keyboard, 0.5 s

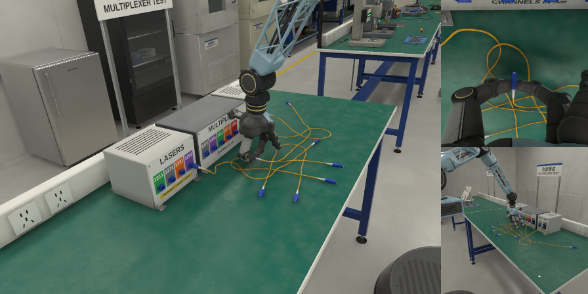R 74 561 989, -5 100 8, 61 -3 79, 5, tips 0 -16 157, 30 126 155, 0 12 160, -30 112 168. Camera 585, -3 46 89, 100 7 0

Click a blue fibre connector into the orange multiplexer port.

> f3 x5
